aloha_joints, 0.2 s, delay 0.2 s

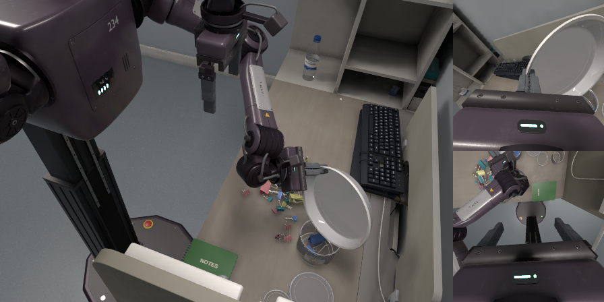R joints 164 6 -125 107 -39 63 -163, 376 11 1355, 0 0 -100, 0 -100 0, 110. L joints 60 22 -92 83 -48 -99 -54, 602 163 1039, 76 58 -30, 39 -77 -51, 2. Torso joints 898. Camera 563 -461 1747, -23 62 -75, 93 36 1
[1.044, 0.390, -1.610, 1.440, -0.837, -1.733, -0.950, 0.02, 2.859, 0.112, -2.183, 1.876, -0.687, 1.093, -2.840, 1.00, 0.898]

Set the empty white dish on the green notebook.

[0.663, 0.378, -1.020, 1.608, -0.838, -1.750, -1.178, 0.00, 2.859, 0.111, -2.184, 1.875, -0.687, 1.093, -2.840, 1.00, 0.898]
